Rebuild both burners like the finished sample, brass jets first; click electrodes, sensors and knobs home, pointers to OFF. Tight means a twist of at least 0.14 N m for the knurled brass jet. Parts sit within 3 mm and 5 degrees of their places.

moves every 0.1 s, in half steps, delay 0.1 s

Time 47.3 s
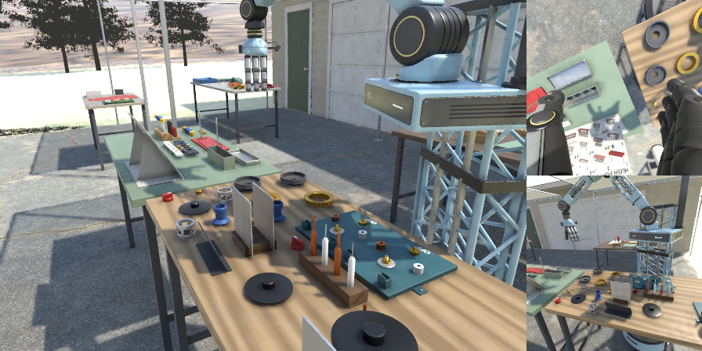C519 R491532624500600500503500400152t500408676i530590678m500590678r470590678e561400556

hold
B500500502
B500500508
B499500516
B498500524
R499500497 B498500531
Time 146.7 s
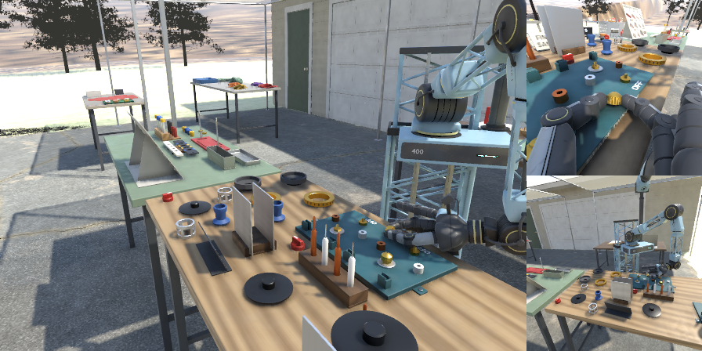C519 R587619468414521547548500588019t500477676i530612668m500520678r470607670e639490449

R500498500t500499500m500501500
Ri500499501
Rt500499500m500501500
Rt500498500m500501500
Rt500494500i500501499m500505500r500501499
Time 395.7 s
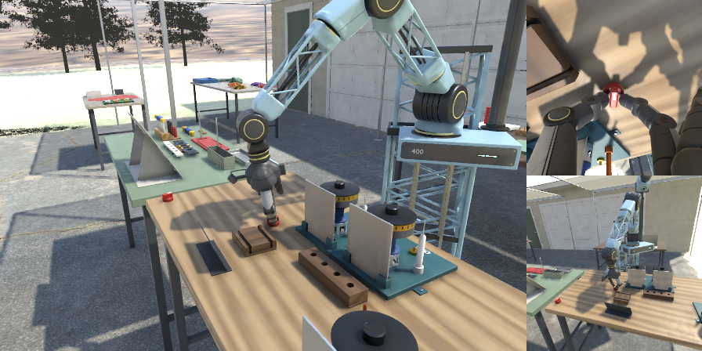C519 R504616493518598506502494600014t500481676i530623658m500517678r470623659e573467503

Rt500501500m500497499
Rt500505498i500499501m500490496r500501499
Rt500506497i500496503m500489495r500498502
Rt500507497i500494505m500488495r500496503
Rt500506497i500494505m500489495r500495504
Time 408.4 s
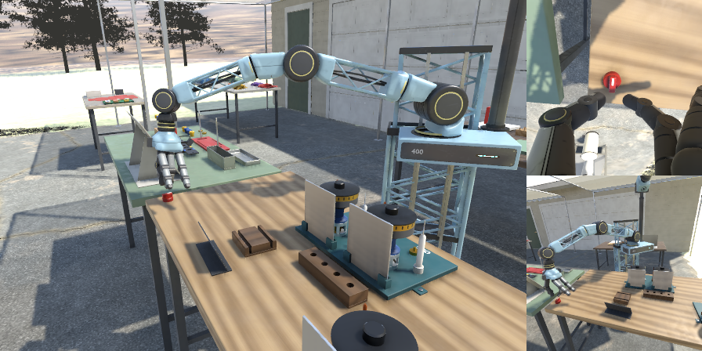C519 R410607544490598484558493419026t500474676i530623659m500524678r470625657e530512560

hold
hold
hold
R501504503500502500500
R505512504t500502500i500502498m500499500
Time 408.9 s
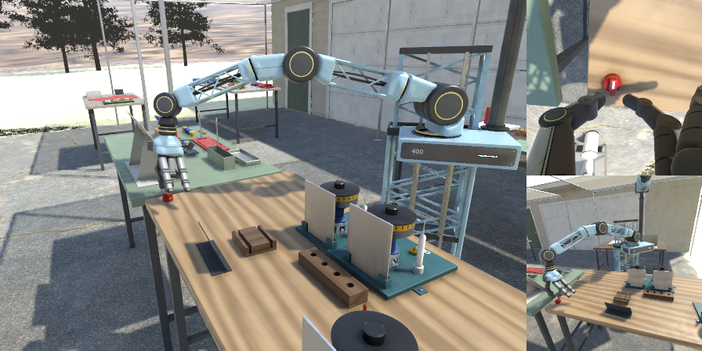C519 R410609544489598484558493419026t500474676i530623659m500524678r470625657e530512560

R505522504500502500500t500504500m500496500
R506526502t500504500
R502524501t500501500m500499500
R500516500t500505498i500501499m500494498r500498501
Rt500501500i500503497m500501500r500500499
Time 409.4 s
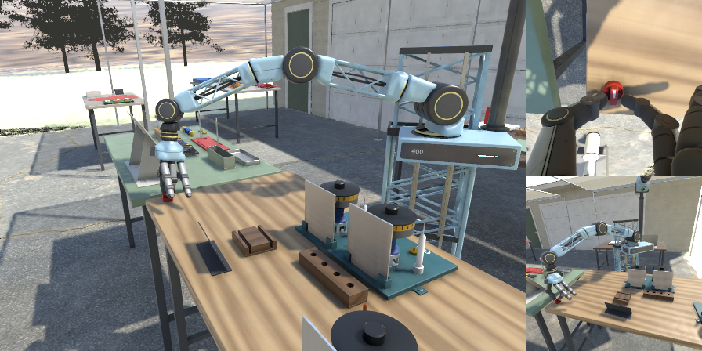C519 R411614545489598484556493418020t500478676i530622660m500521678r470625657e529514560

Rt500504499i500502498m500494499r500499500
Rt500499501i500504496m500501501r500502498
Rt500503501m500498501
Rt500503501i500504496m500497501
Rt500505500
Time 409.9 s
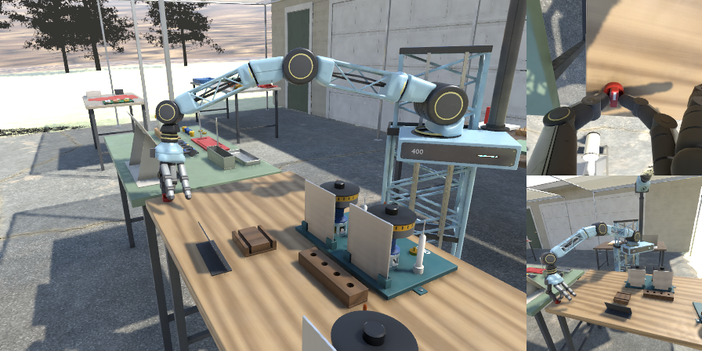C519 R411615545488598484556493418014t500480676i530621660m500518678r470624657e529514560

Rt500506500m500501500
Rt500504498i500503497m500494497r500499502
Rt500507496i500500499m500487494r500496504
Rt500510495i500496503m500480492r500493506
Ri500494505m500483493r500493506
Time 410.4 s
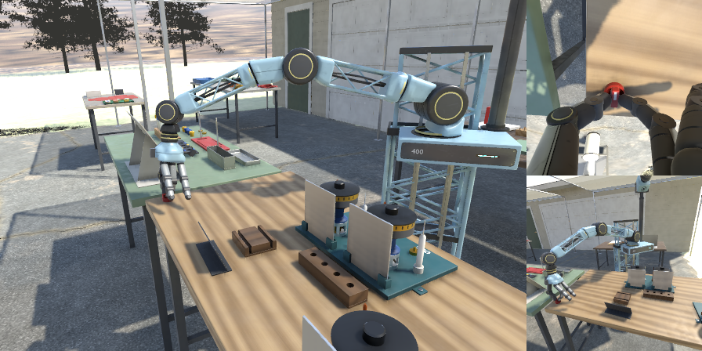C519 R411615545489598484556493418009t500484675i530617663m500516677r470623659e529514560

Ri500495504m500485494r500492506
Rt500511496i500497502r500492506
Ri500497502r500492506
Rr500492505
R502498501i500497502r500492505
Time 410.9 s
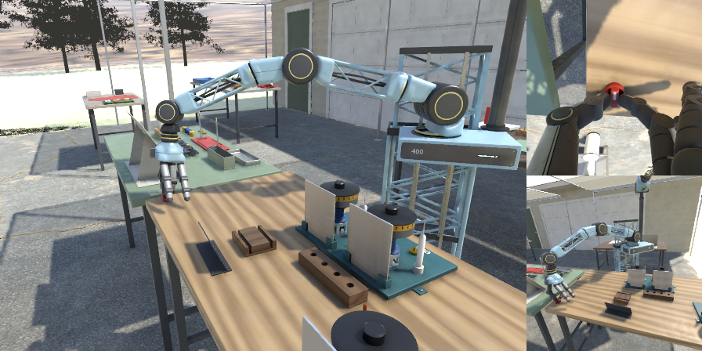C519 R411615545488598484556493418008t500484675i530609669m500515677r470611668e529514560

R503482499r500492505
R506462496r500492505
R522432487500502500500
R540410479
R556404472
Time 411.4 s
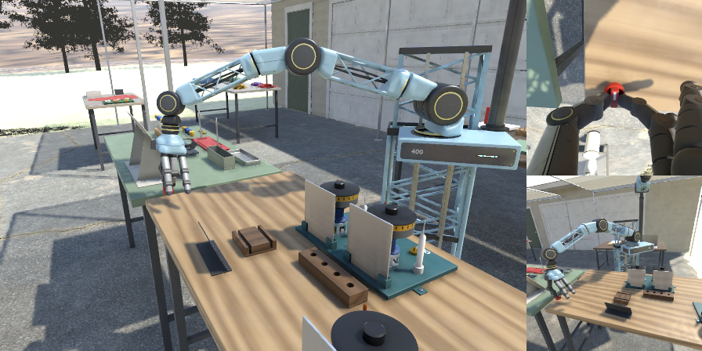C519 R414605543488598484556493417008t500484676i530607671m500515677r470600675e532506560

R565418469e549396512
R569426464e549406534
R578420459501502498500e556408545
R589412450e562406539
R598420445e572406514
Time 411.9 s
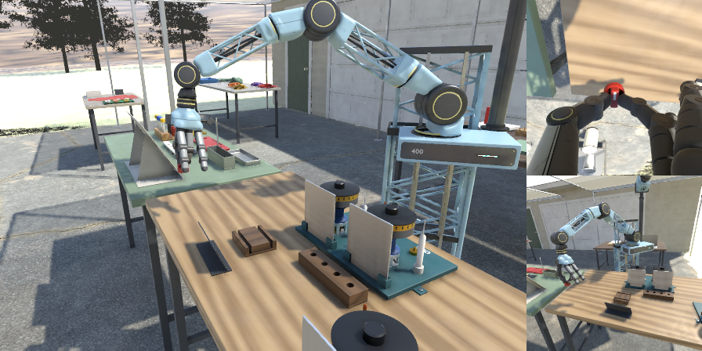C519 R433582533487598485555494417008t500484676i530607671m500515677r470599675e546478565

R607440442e576410492
R613464438499502497500e575420483
R616484437
R615496439499502497500
R613500438
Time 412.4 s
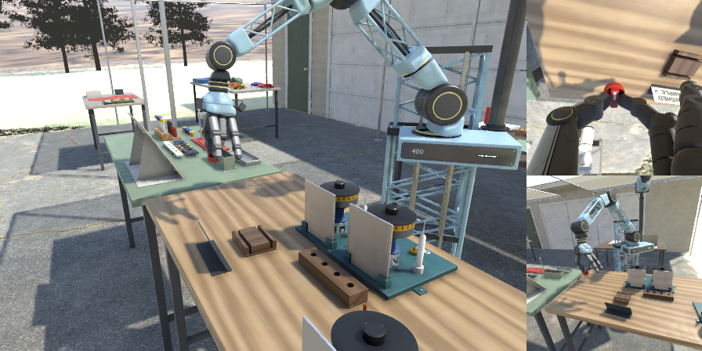C519 R462571516487598485554494416008t500484676i530607671m500515677r470599675e566454563

R613500438
R615500439501502498500
R615500439
R612498440
R612498440499502497500
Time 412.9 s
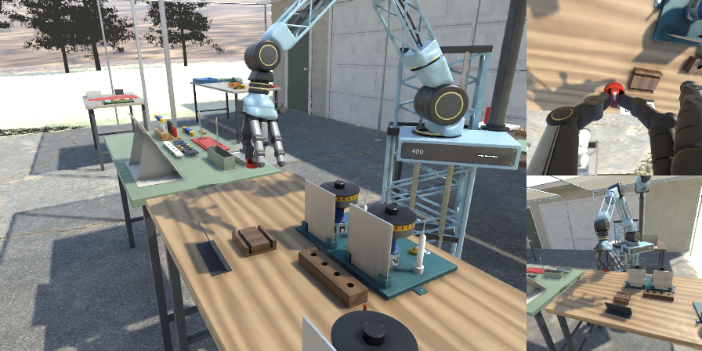C519 R493571499487598485552494415008t500484676i530607671m500515677r470599675e585440556

R615500439
R615500439
R612500440
R612500440501502498500
R613500438
